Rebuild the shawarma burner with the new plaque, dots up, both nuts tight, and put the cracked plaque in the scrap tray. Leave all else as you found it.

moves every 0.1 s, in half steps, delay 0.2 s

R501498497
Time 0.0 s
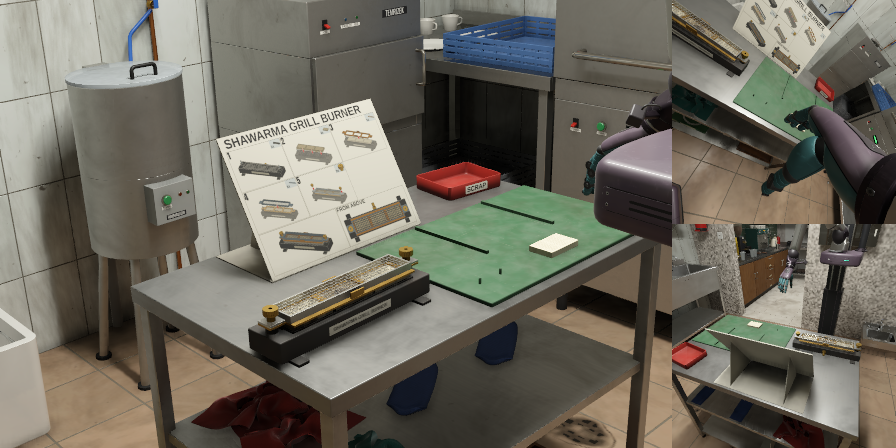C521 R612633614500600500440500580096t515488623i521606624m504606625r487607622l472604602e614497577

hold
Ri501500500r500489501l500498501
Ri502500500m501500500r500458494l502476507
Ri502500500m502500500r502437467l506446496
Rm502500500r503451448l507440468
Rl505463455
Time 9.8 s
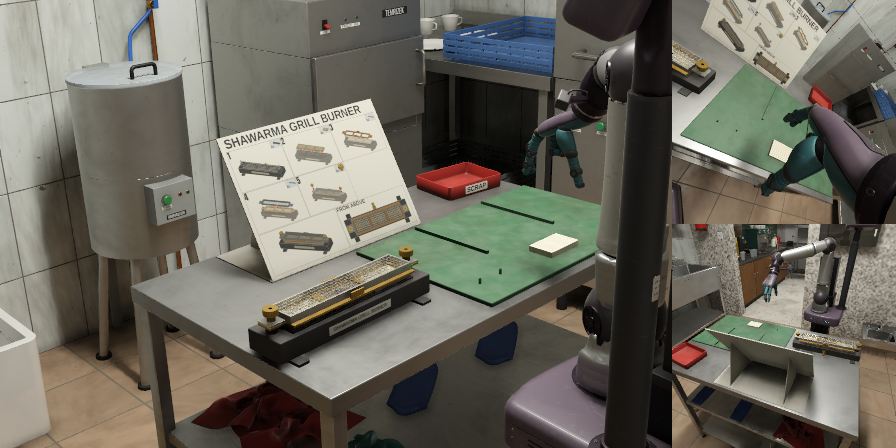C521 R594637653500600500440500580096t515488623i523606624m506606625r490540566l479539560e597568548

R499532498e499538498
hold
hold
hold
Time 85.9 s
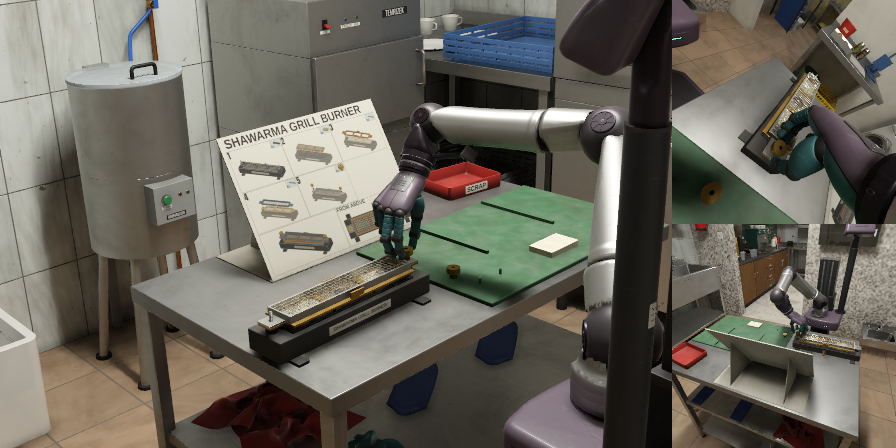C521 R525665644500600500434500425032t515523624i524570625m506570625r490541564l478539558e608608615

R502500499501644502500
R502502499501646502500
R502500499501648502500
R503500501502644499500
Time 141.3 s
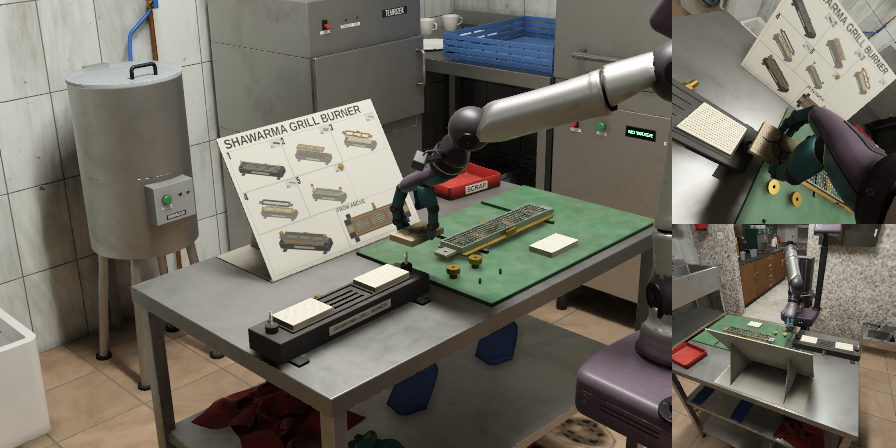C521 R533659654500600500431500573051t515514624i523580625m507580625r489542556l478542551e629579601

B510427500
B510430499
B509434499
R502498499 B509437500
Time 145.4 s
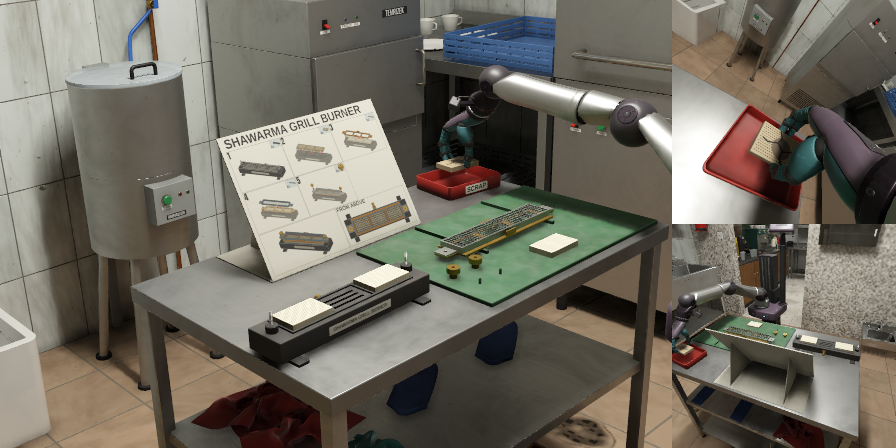C521 R567670792500600499444500583051t515514624i524580625m506580625r490543556l478542551e648628708

hold
hold
R505514496
R508532493
R508548493
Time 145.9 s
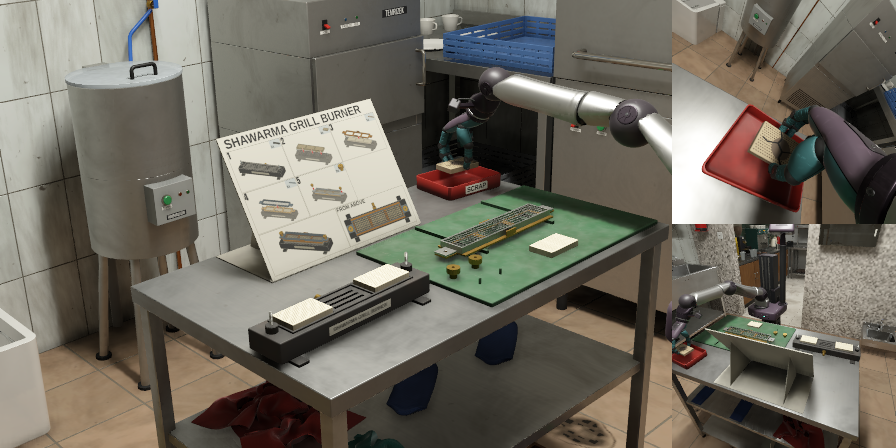C521 R567671792500600500444500583051t515514624i524580625m506580625r490543556l478542551e648628708

R506554494
R503548497
R503540497t501511499i500494500m500495500
Rt500504500i500498500m500498500
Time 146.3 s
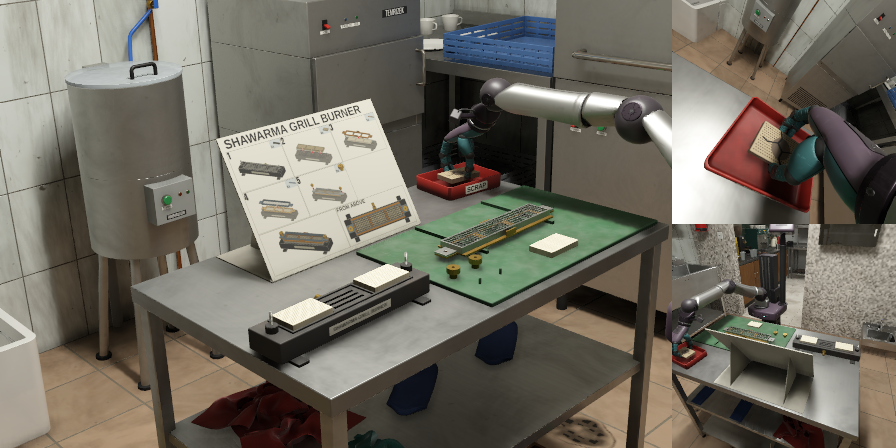C521 R568678791500600500444500583051t515514624i524580625m506580625r490543556l478542551e650627708

Rt500499500i500501500m500501500
R502502499t500497500i500503500m500503500
Rt500495500i500505500m500505500
hold
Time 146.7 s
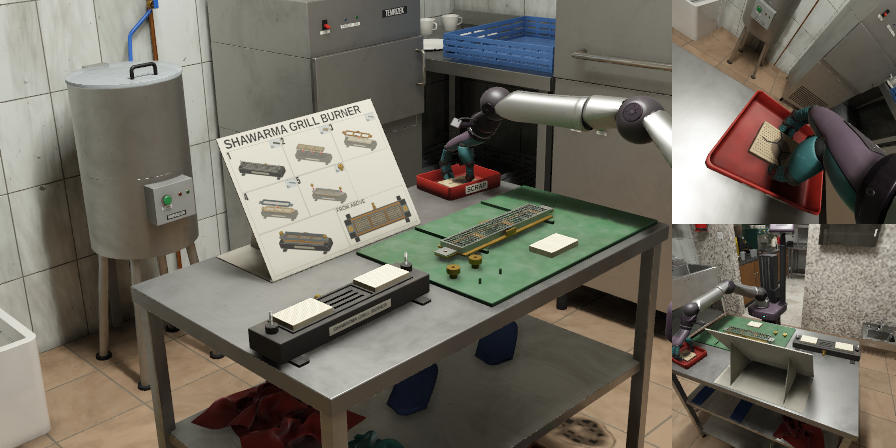C521 R568682791500600500444500583054t515512624i524581625m506581626r490543556l478542551e651627709

Ri500502500r500499502l500499501
Rr500500504l501497503
Rr500499504l500499504
Rr501497504l501498504
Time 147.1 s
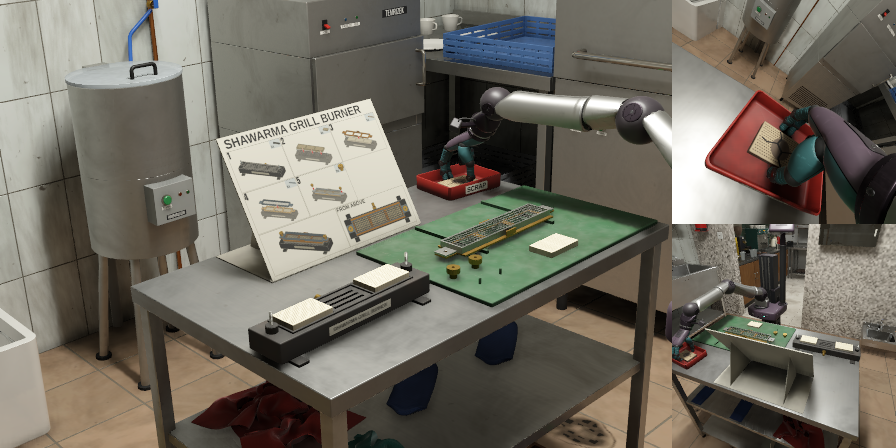C521 R568682791500600500444500583063t515508624i524585625m506586626r490542557l478541551e651627709

Rr500498504l501499505
Rt500501500r500499505
Rr500501503
Rr500500502l500500501
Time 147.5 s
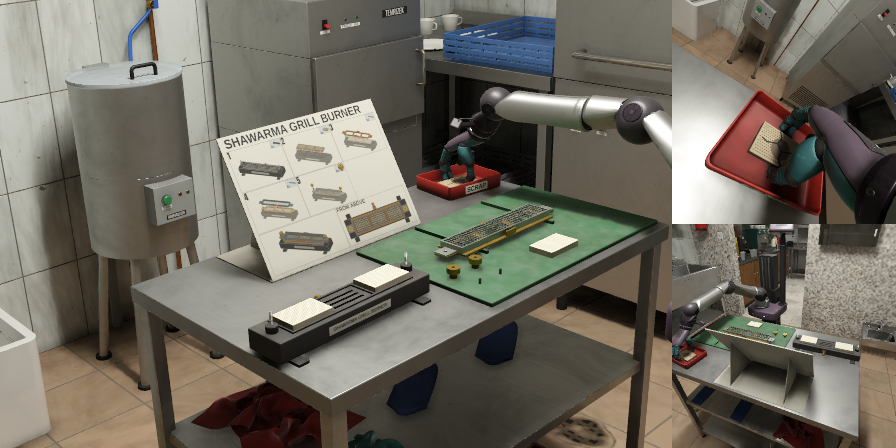C521 R568682791500600500444500583063t515507624i524585625m506586626r490540563l479539557e651627709

Rl500500501
R502494499
R502468499
R504436494t500495500i500505500m500505500e496492495
R509412473e516462486
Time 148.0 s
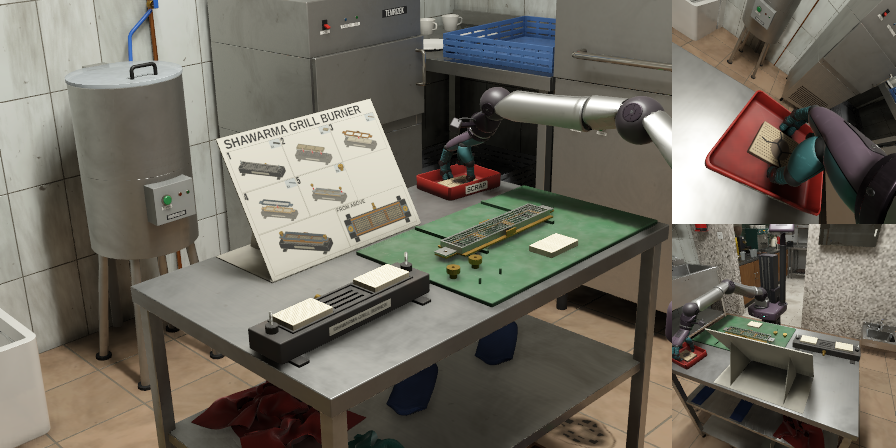C521 R568682791500600500444500583062t515508624i524585625m506586626r490540566l479539559e651627709

R518404444500498500500
R529426411
R538452382500496500500
R544478365500496500500
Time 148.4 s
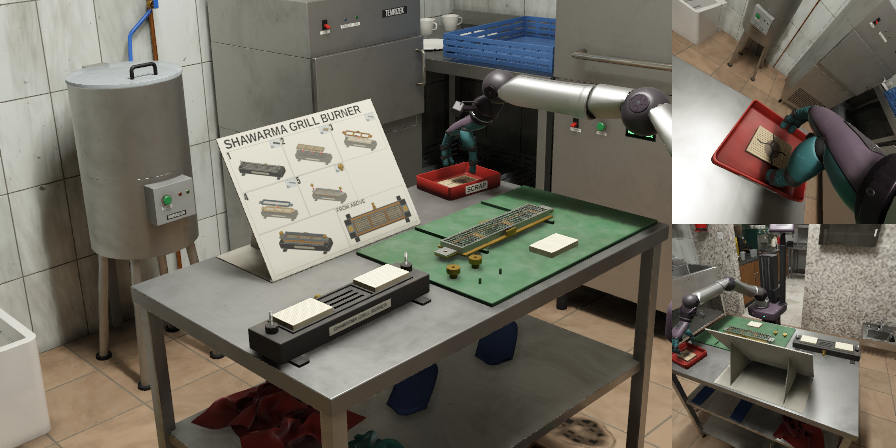C521 R569670787500600500443500582072t515504624i524590625m506590626r490540566l479539559e653623707

R548492357500496500500
R547498355499496498500e569404422
R549502354497496499500e564416417
R547502353497494499500
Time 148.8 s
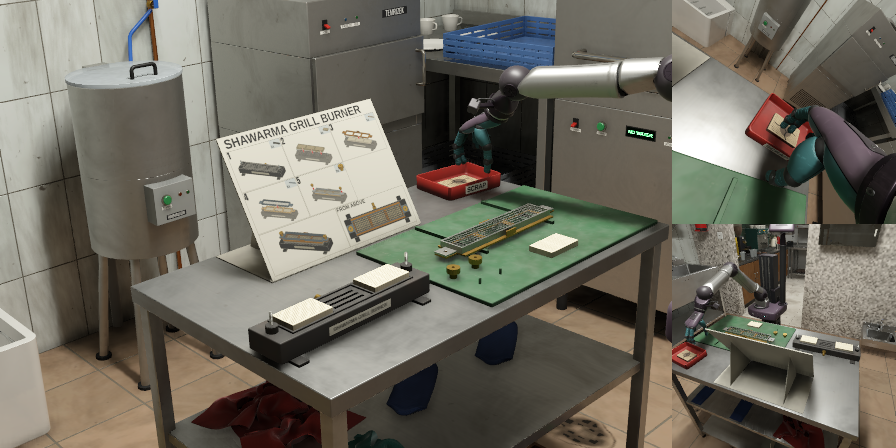C521 R575666767499600501442499581072t515503624i524590625m506590626r490540566l479539559e665604697

R547500355
R547500353
R547500355499496498500
R547500355499496498500
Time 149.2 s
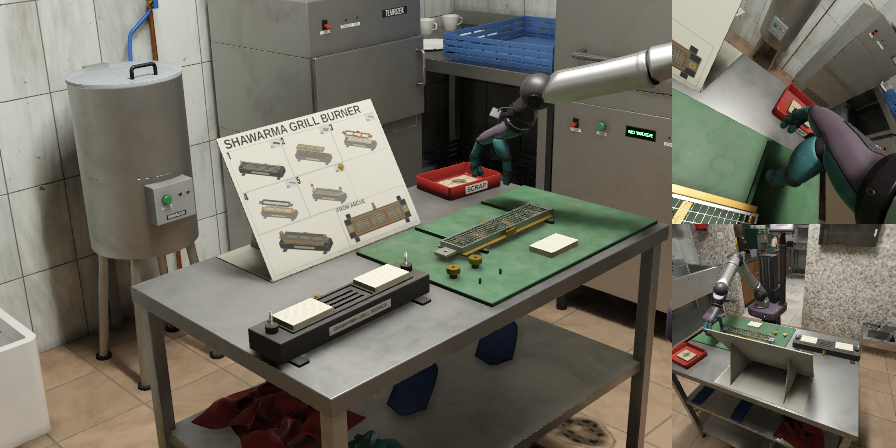C521 R582666744500600500440500580072t515503624i524590625m506590626r490540566l479539559e675591684

R547500355500494500500
R547500355
R547500355498496501500
R546500358497496499500
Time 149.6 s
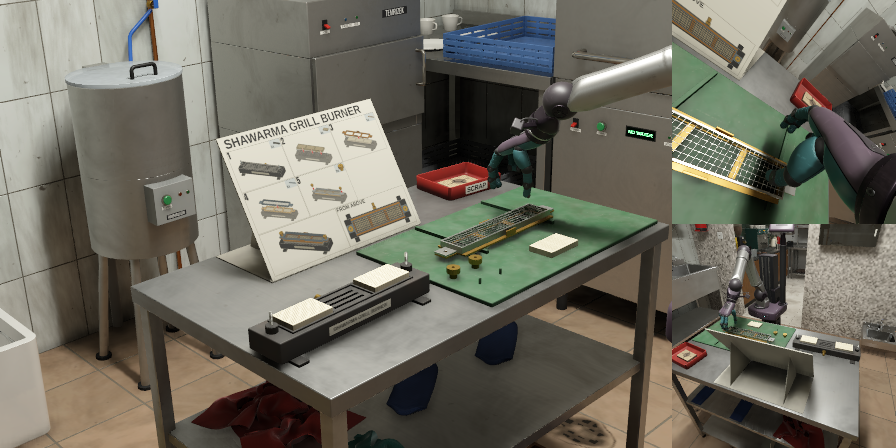C521 R589666722500600501438499578072t515503624i524590625m506590626r490540566l479539559e681582666

R546502358497496499500
R546508362499494498500
R542518370
R535532396e518506402
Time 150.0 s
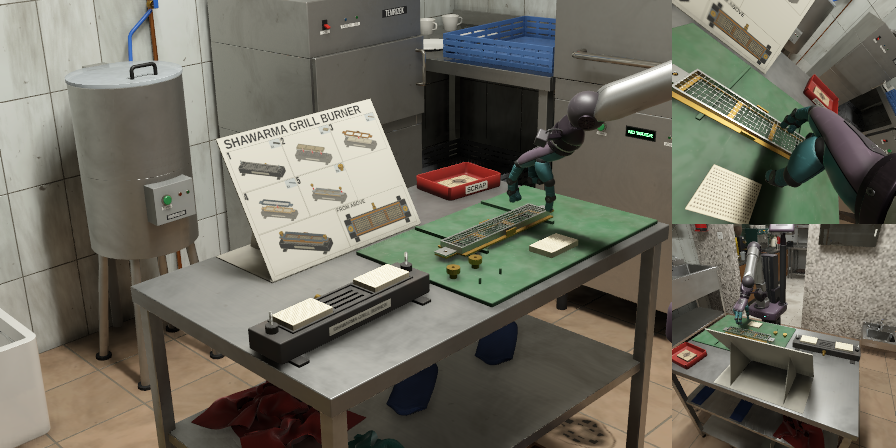C521 R596666700500600500436500577072t515503624i524590625m506590626r490540566l479539559e686577645

R525542427498498501500
R515536460
hold
hold
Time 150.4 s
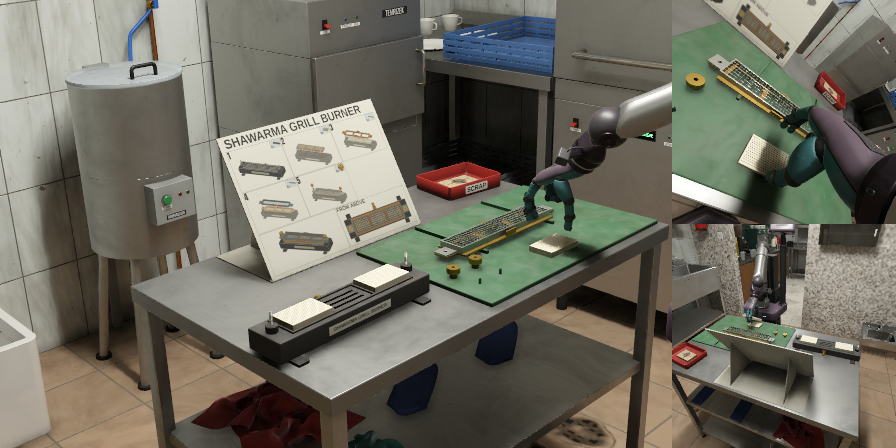C521 R601671684500600500435500576072t515503624i524590625m506590626r490540566l479539559e690578628

hold
hold
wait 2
R507516502500498500500
R512534504
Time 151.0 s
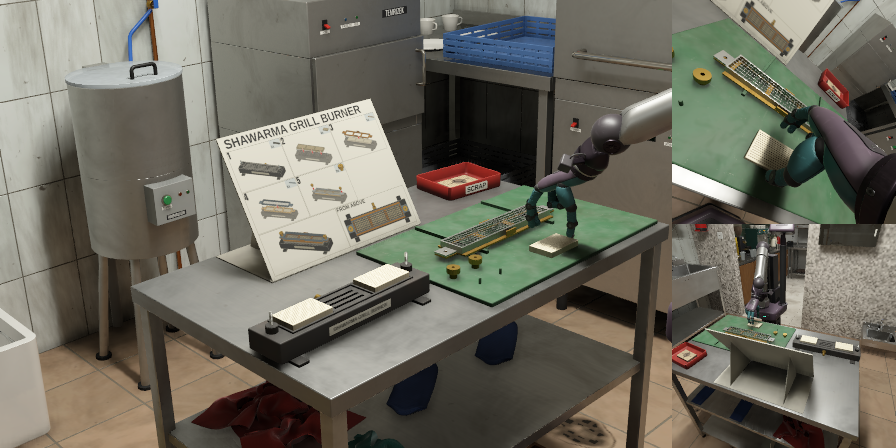C521 R601673683500600500435500576072t515503624i524590625m506590626r490540566l479539559e690578627

R512546504
R510546503500498500500
R504534501
hold
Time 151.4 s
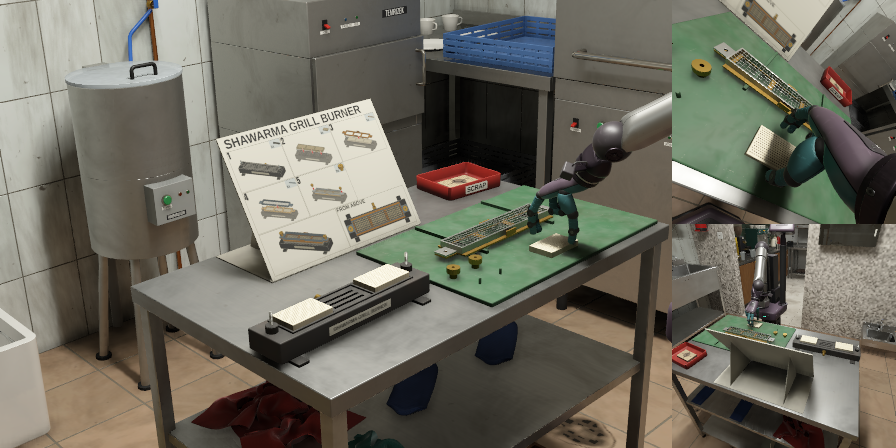C521 R602677683500600500434500575072t515503624i524590625m506590626r490540566l479539559e689578629

hold
Rt500507500i500494500m500494500
Rt500513500i500488500m500488500
Rt500512500i500488500m500488500
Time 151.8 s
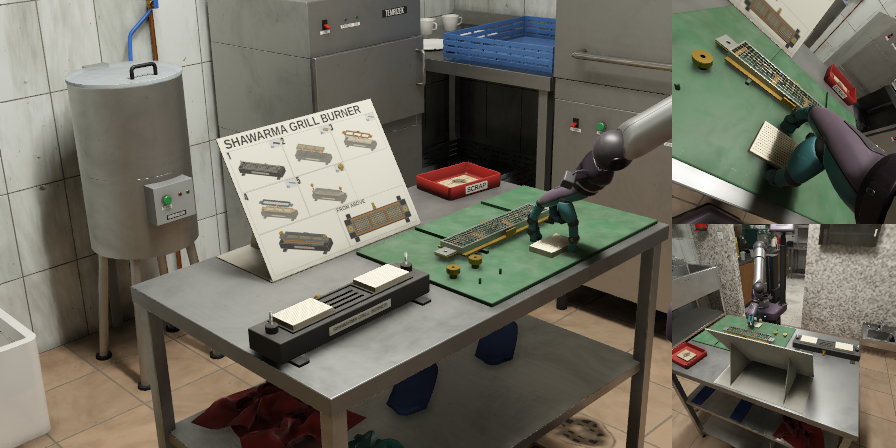C521 R602681683500600500434500575072t515504624i524590625m506590626r490540566l479539559e688577634

Rt500511500i500489500m500488500
Rt500502500i499500500m500500499
Rt501508499i499498499m500499498r500500498l500501498
Rt501514498i499496499m500496498r500500497l501500497
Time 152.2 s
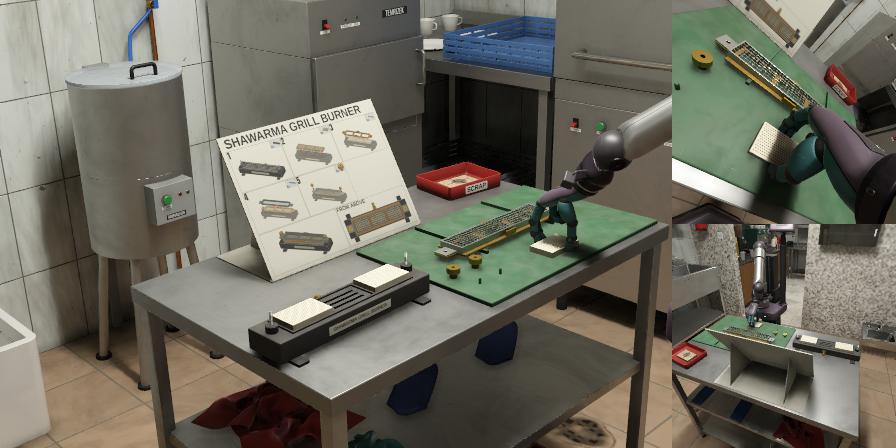C521 R602681683500600500434500575052t515512625i524579626m506579626r490540566l479539559e688577634

Ri499494500r500500497l501501497
Rt500514498i499491499m500491499r500500497l501501497
Rr500500497
Rr500500497l500500498
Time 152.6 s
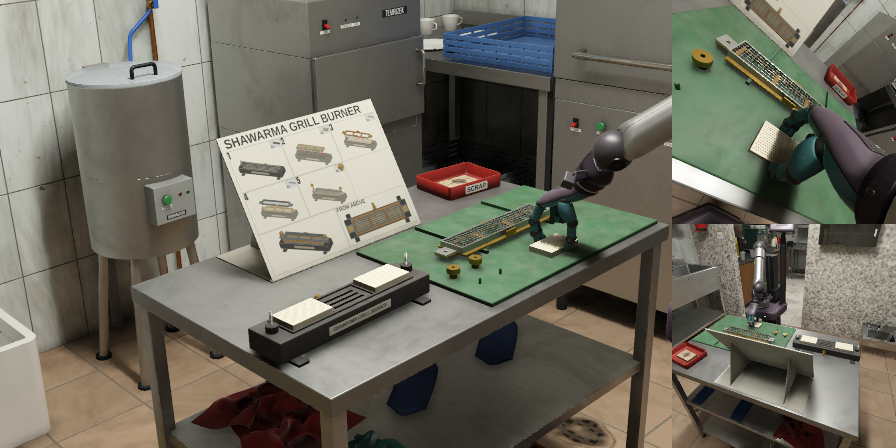C521 R603681683500600500434500575052t515514624i524581625m506581625r490540563l479540556e688577634

Rt501515498r500500497l500500498
hold
Rm500493499r500501498l500501498
hold
R503494501
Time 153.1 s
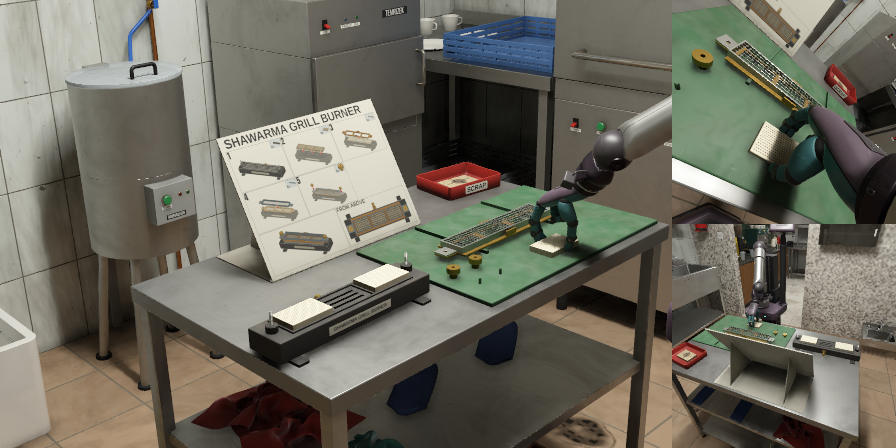C521 R603681683500600500434500575051t515513624i523580625m506580625r490540558l479540553e688577634

R503472501r500501499l500501499
R499442504
R486414516
R469400532r499501499
R448412557
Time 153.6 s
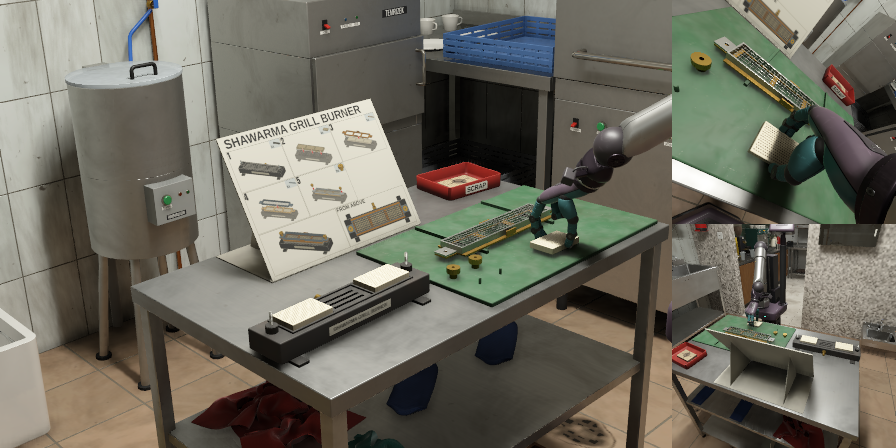C521 R603678683500600500434500575051t515513624i523580625m506580625r490542557l478542551e688577630

R432432578
R424452589
R425462591
R434472581
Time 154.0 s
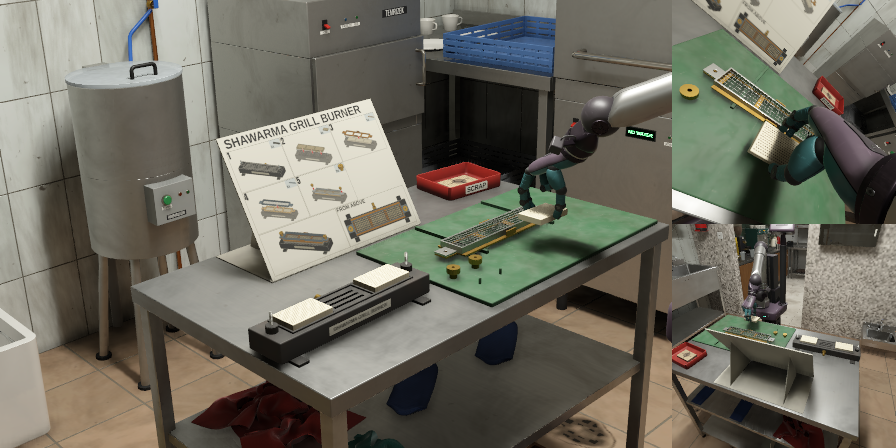C521 R596664690500600500433500575051t515513624i523580625m506580625r490542556l478542551e688577634

R447478566
R466486542
hold
hold
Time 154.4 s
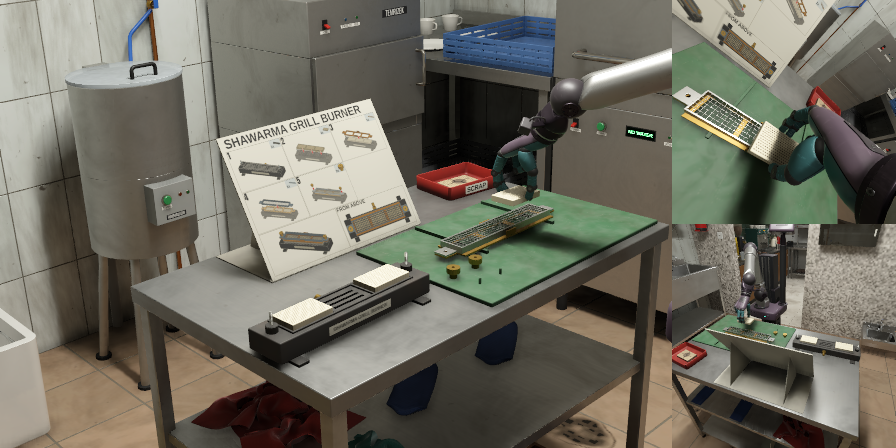C521 R585660703500600499434501575051t515513624i523580625m506580625r490542556l478542551e684578654

hold
hold
hold
B499504500
B498512500
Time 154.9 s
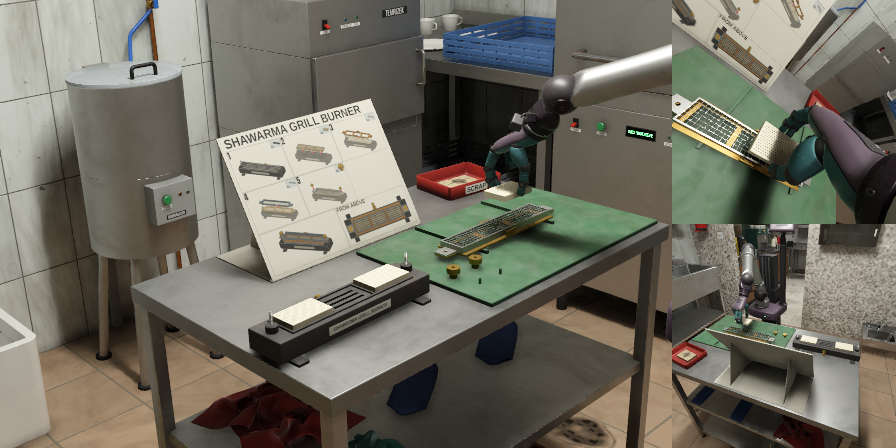C521 R583659706500600500434500575051t515513624i523580625m506580625r490542556l478542551e682579658

B497521500
B496529500
B495537499
B494544499
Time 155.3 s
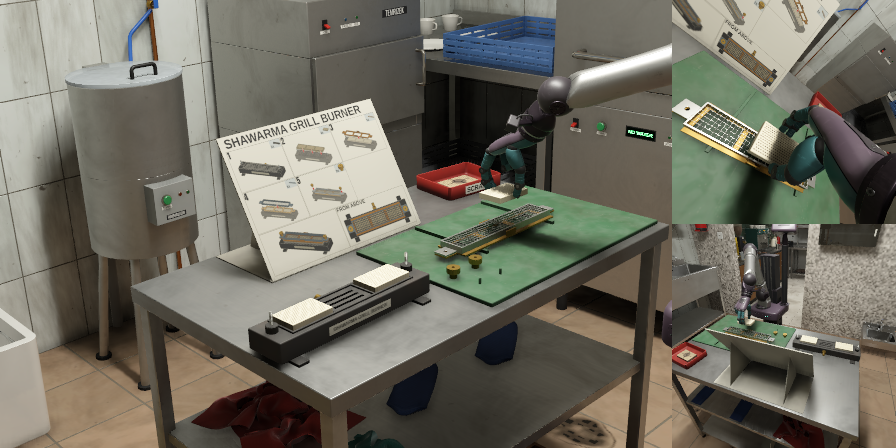C521 R579659702500600500434500575051t515513624i523580625m506580625r490542556l478542551e679579655

B493551499
B492557500
Ri500493499m499493498r500501499 B491562499
B490566499
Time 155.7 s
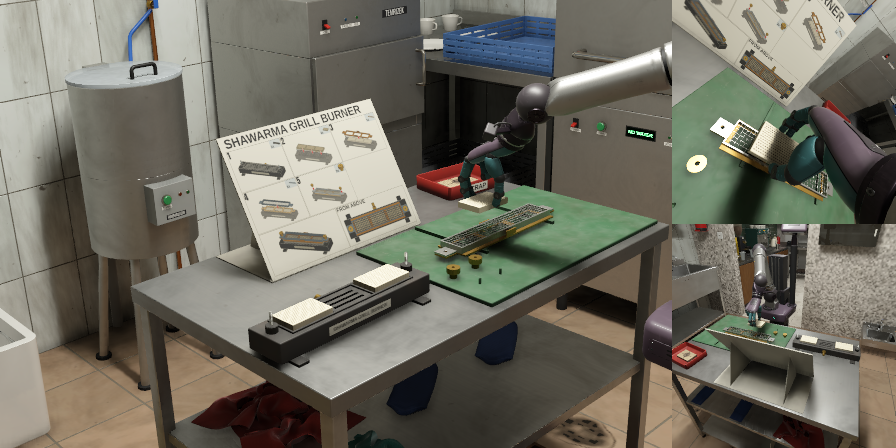C521 R565659688500600500434500575051t515513624i523580625m506580625r490542556l478542551e667579642

B490569499
B489572500
B489573499
B489573499
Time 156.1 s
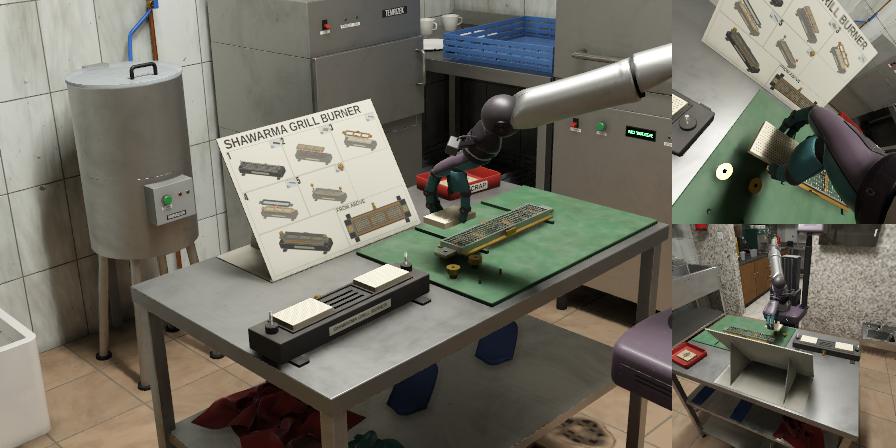C521 R545659669500600500434500575051t515513624i524580625m506580625r490543556l478542551e648579623

B490572499
B490571499
B490568499
B491564499
